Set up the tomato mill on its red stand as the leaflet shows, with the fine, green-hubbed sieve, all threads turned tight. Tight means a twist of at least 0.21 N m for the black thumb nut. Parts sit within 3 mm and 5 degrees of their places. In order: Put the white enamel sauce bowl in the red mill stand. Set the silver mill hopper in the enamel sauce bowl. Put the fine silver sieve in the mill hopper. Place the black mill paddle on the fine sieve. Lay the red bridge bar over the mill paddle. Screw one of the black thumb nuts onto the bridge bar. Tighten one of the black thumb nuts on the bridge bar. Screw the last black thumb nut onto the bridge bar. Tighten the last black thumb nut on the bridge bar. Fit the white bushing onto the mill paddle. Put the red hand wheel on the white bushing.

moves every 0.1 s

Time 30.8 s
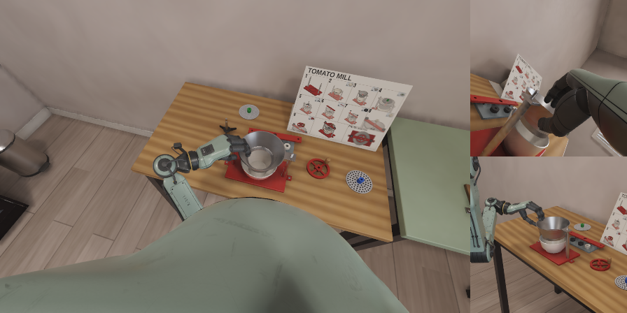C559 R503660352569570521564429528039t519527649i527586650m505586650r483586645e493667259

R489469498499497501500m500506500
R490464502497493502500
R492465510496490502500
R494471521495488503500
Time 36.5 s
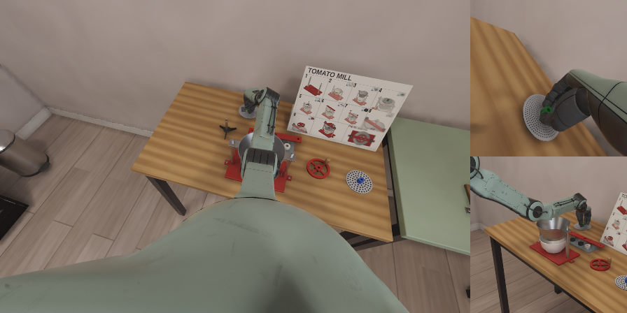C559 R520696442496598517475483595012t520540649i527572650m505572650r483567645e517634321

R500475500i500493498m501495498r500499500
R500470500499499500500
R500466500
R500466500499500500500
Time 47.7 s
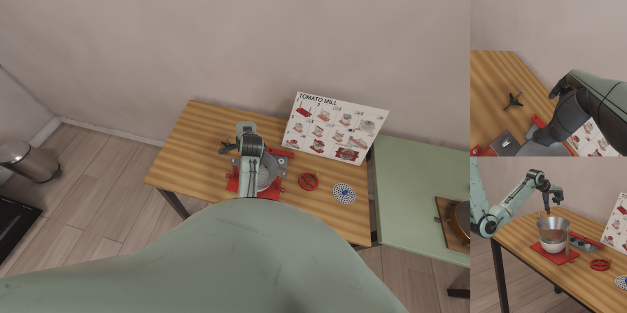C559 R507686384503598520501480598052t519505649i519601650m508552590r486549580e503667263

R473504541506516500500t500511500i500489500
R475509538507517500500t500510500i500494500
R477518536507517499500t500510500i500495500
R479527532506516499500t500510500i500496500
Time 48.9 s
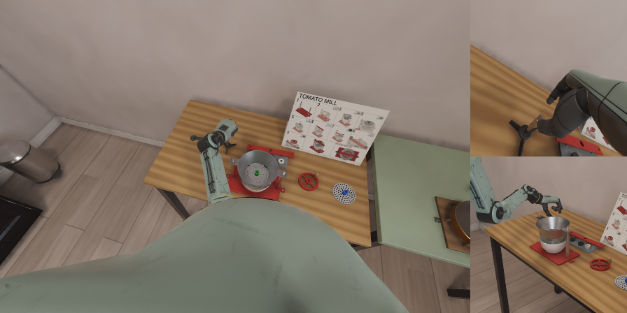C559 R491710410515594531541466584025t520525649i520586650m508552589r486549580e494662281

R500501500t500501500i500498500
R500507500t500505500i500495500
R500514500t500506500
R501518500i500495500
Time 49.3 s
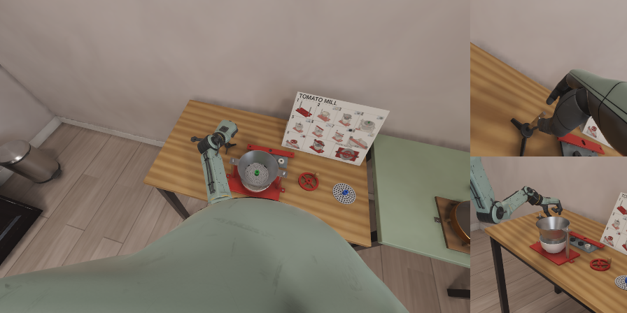C559 R491713410515594531541466584020t520528649i520583650m508552590r486549580e494662281

R500518500t500505500i501495500
R500517500t500505500i501495500
R500514500t500505500i501495500
R501507500t500505500i500495500
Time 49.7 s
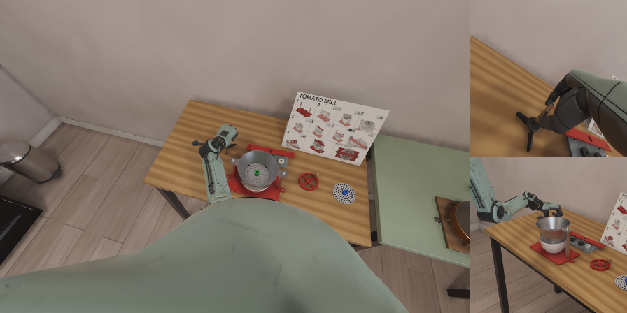C559 R492721410515594531541466584012t520534649i521578650m508552590r486549580e494662282

R500502500t500505500i500495500
Rt499505500i500495500
Rt500505500i501495500
Rt500505500i501495500
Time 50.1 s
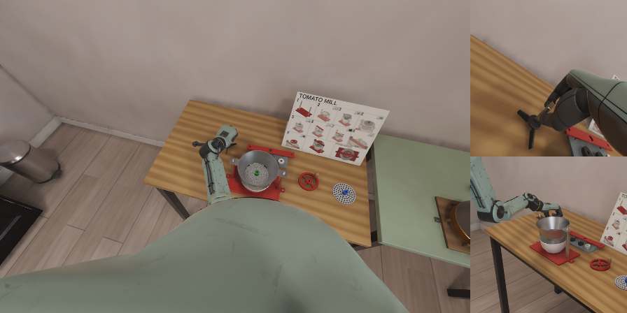C559 R491721410515594531541466584004t520539649i521572650m508552590r486549580e493662282

Rt500506500i501495500
Rt500503499i500497499
Rt501508497i501491497m500500497r500500498
Rt501514495i502486495m500499496r500500496
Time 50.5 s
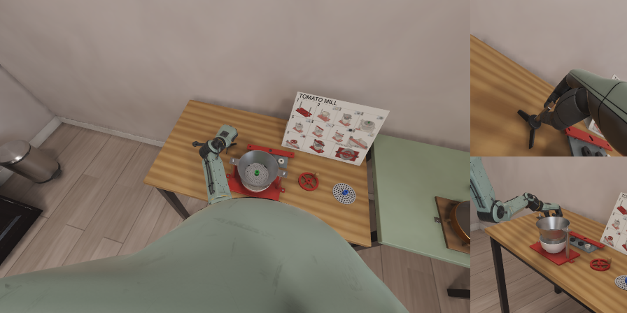C559 R491721410515594531541466584000t520542649i522569650m508552588r486549579e494662282

Rt501516495i502485495
Ri502485495m500500496r500500496
R501498500m500500496r500500497
R501492500m500500496r500500497
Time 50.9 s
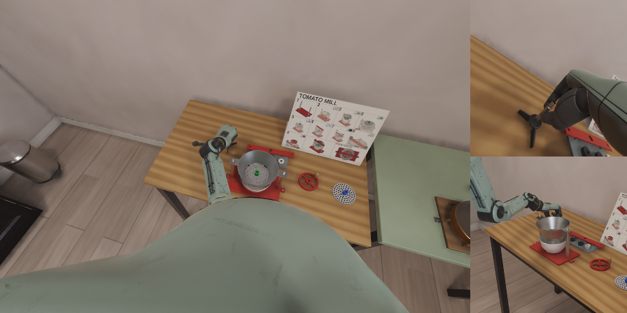C559 R492720410515594531541466584000t519542649i522568650m508552583r486549574e494662282

R500484500499500500500t502516495m500500496r500501497
R500475500
R500470500498500501500m500500496r500501497
R500468500497500501500
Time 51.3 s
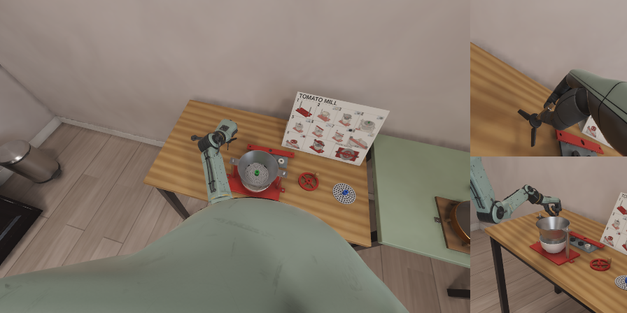C559 R492709410514595529542468585000t519542649i522568650m508552579r486550571e494662281

R500467501498500501500t503516495m500501497r500501497
R500473501498500501500
R501481501
R501490501m500501499r500501499
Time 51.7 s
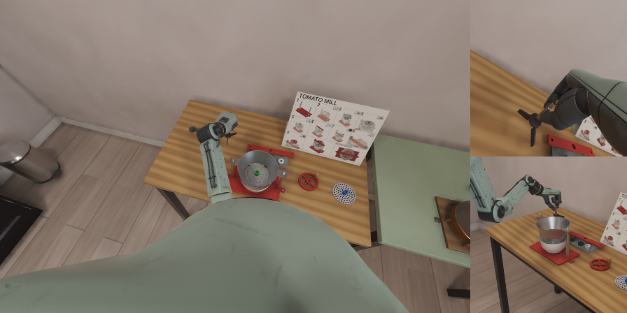C559 R492699410513596527542470586000t519542649i522568650m508553577r486551568e494661283

R500497500
hold
hold
R501487498501502500500
R503473494502505501500
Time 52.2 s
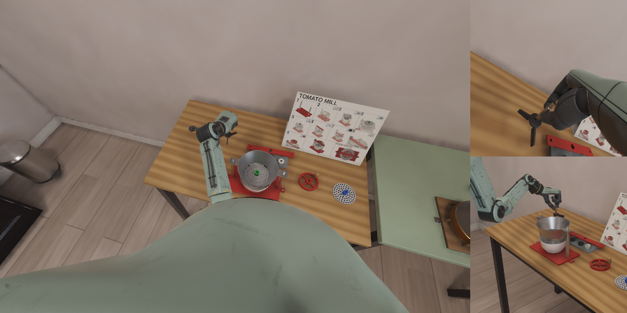C559 R492698410513596526542471586000t519542649i522568650m508554576r486552568e494661283

R508464486504507501500
R514462476505508501500
R519466468506511501500
R522474463507514502500
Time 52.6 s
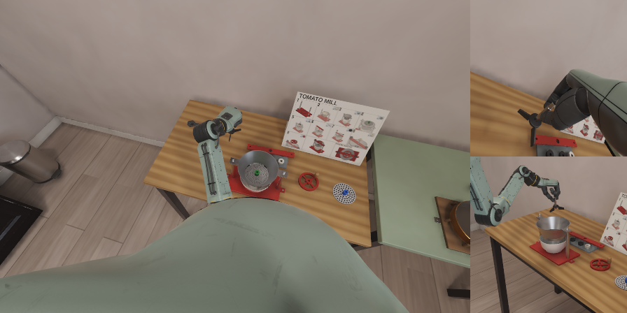C559 R498680400515593533554465576000t519542649i522568650m508554576r486552568e495664276

R524481460506515502500
R525485458503514501500
R526489457500514501500
R527493457498514502500
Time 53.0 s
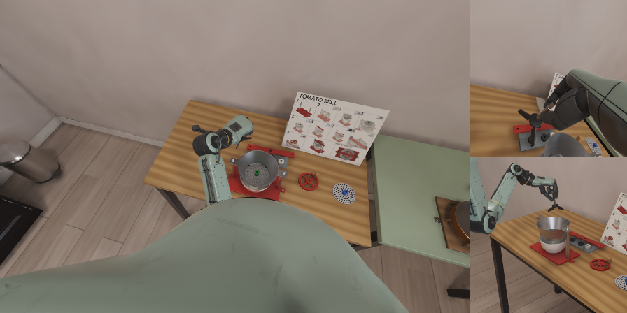C559 R508673381519592535570462560000t519542649i522568650m508554576r486552568e498667263

R527497458495514502500
R527501459493515502500
R525508462491515501500
R522517467490513501500
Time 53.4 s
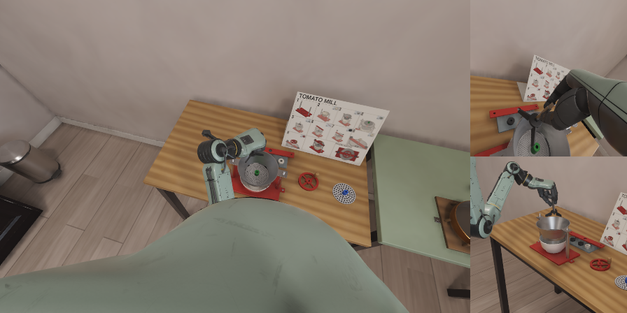C559 R520674363522595523583469547000t519542649i522568650m508554576r486552568e500668257

R516526476492510502500t504516495
R511533484494508501500
R506530492496506500500
R502522497
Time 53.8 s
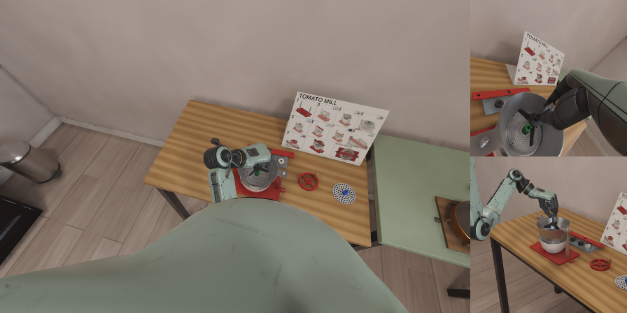C559 R525686354522597512589475538000t520542649i522568650m508554576r486552568e501668253

R500512499
hold
R500500500
hold
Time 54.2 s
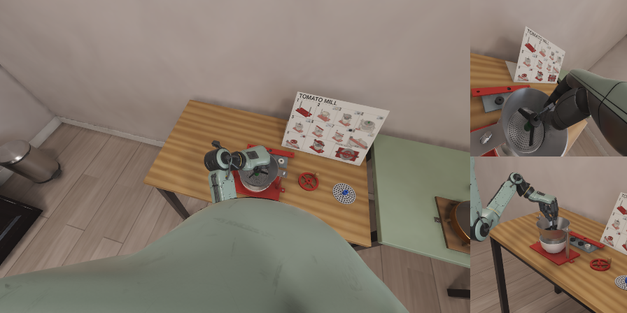C559 R525689354523597511589475538000t520542649i522568650m508554576r486552568e501668252

hold
R500500501498498500500
R500501501497497500500
R500503501498498500500
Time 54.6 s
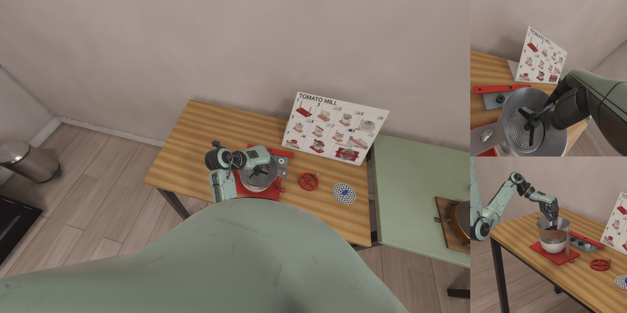C559 R525690354522597509588476541000t520542649i522568650m508554576r486552568e501668252

R500504500
R500504500
R500504500
hold
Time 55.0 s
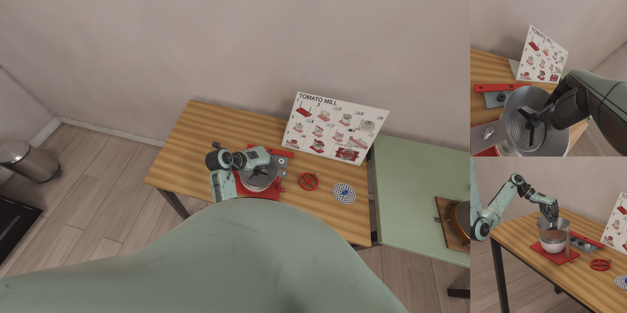C559 R525692354522597508588476541000t520542649i522568650m508554576r486552568e501668252

hold
hold
R500505499500499500500
R499510499
R499507500
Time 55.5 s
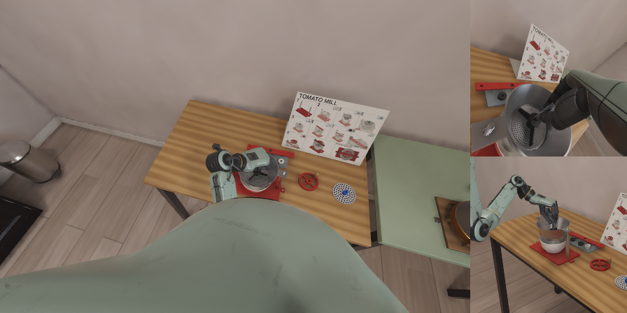C559 R525694354522597509587476542000t520542649i522568650m508554576r486552568e501668251

R500502500
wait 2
R500500500t502513496i502490496
Rt501504499i501497499
R500499501t500499500i500501500
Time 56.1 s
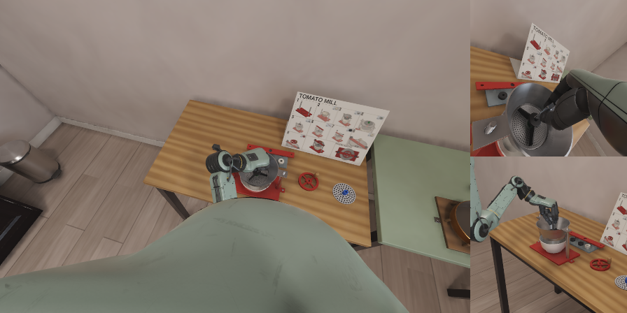C559 R525694354522597509587476542000t520542649i522568650m508554576r486552568e501668250

R500498501
Rt500499500i499501500
R500498500
Rt500497500i499503500
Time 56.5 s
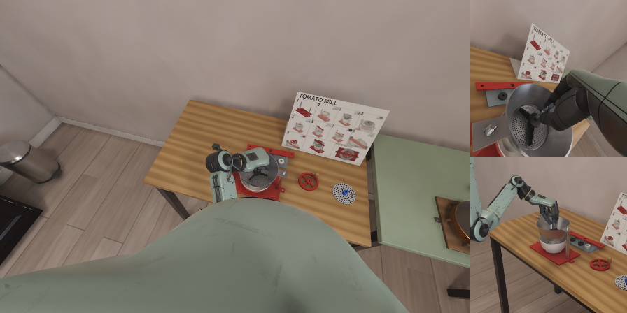C559 R525694354522597509587476542003t519540649i521570650m508554576r486552568e501668251

R500498500t500494500i499507500m500499503r500499503
Rt500492500i499510500m500498505r500498507
R500497500m500499509r500497508
R500490500t500497500r500498508
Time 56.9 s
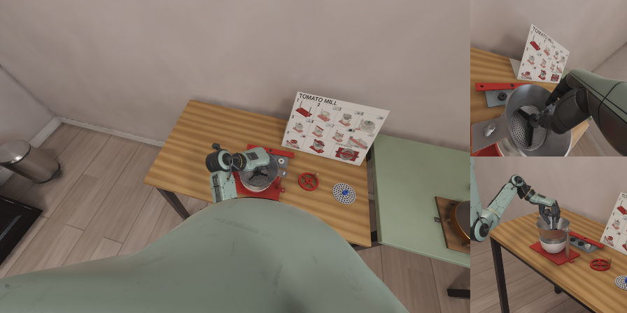C559 R525693354522597509587476542012t519533649i521578650m508552580r486550573e501668251

R500481500m500501505
R500476500m500500503r500500503
R500475499m500500503
R500478500r500500501
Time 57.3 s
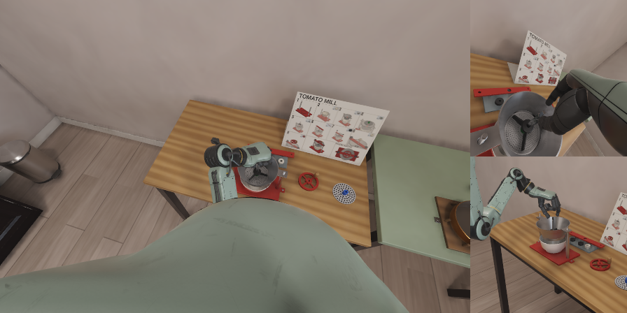C559 R525683354522597509587476542016t519532649i520581650m508552587r486548579e500668254

R500482500m499500502
R500490500
Rm500500501
hold
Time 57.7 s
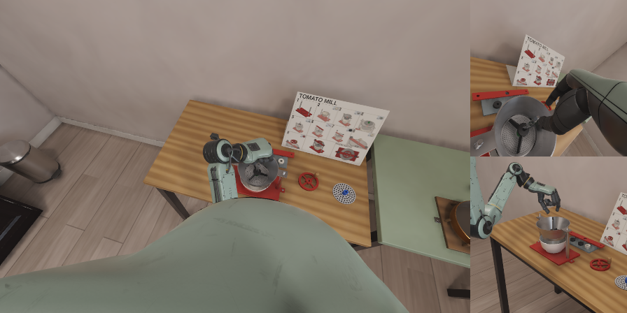C559 R525678354522597509587476542016t519532649i520581650m508552589r486548580e500668256

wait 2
Rt500496501i500506502m499501505r500500501
Rt500482502i500517502m499503523r500498515
Rt501471501i501532500m497527549r498512545
Rt500462498i506534498m497564553r497546562
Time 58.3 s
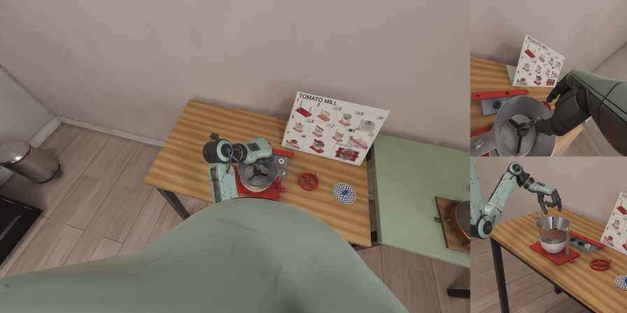C559 R525678354522597509587476542042t519516651i521598652m507556615r486546598e500668257

Rt500472497i506523498m498561535r497575548
Rt500483497i505512498m500541511r499565520
Ri502506498m501519500
Ri501503499m500510500r501513498
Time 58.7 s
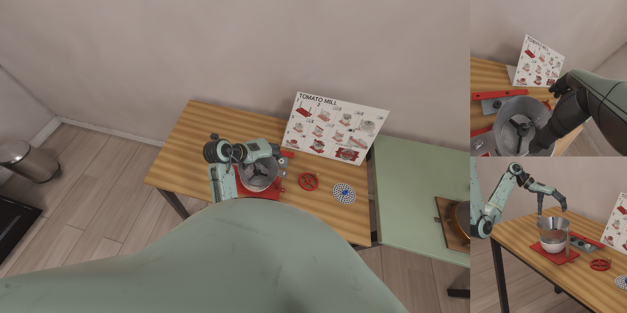C559 R525678354522597509587476542114t520488648i527622650m505619650r484622646e500668257

R501499501500499500500t500501501i501500500m500498500r500500499
R504494507500498500500t500505501i500497500m500490500r500494500
R508490515501496500500t500509501i500493500m500489500r500490500
R512495526504492500500t500511501i500492499m500491500r500489500
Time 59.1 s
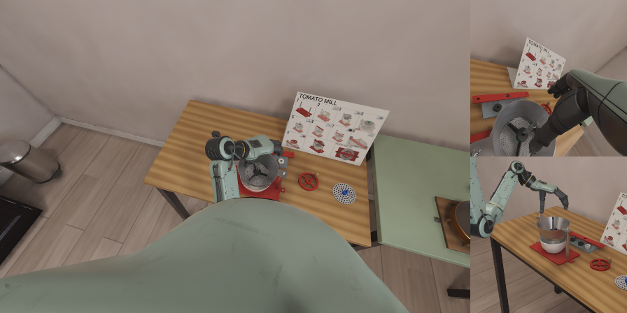C559 R526676357522597509586476544108t520489648i527617651m505616650r484620645e500668259

R517502535506488500500t500510500i500495498m500491499r500489500
R520508540506485500500t500507499i500495499m500490500r500489500
R521512543506483499500t500505499i500494500m500489500r500489500
R521517544505483498500t500507500i500491500m500489500r500489500
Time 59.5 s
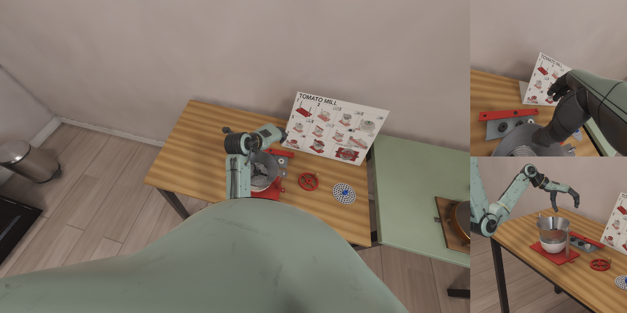C559 R535679376519596521574472561084t520502649i527608650m505603650r484604645e502667263

R520522543503483498500t500509500i500489500m500495500r500495500
R518529538499482499500t500510500i500489500m500495500r500495500
R516535532496482500500t500510500i500496500r500496500
R512535525494484501500t500503500i500496500
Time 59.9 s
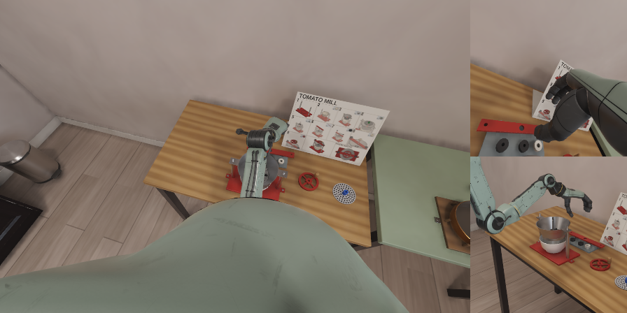C559 R543691392513596523555474579063t520514649i527596650m505595650r484597645e507665271

R509534518492485502500t500503500
R506536514491485503500t500500499i500499500
R505538511490486504500t500506500i500497500m500498500
R504542508489487504500t500502500i500499500m501500500
